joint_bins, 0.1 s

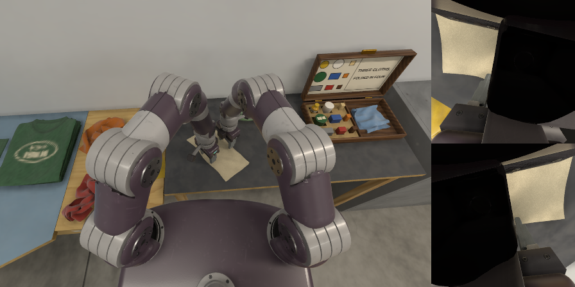R joints -18 50 33 70 2 27 -114, 477 -50 32, -1 1 -100, 75 66 0, 50. L joints -24 39 42 83 3 13 -27, 405 31 32, 3 -3 -100, -74 -67 0, 50. Torso joints 831. Base. Head 0 60. Camera 9 0 830, 50 0 -87, 0 -100 0

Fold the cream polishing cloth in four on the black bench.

128 129 128 127 128 127 128 136 129 130 128 127 128 127 127 137 128 128 128 128 128 128
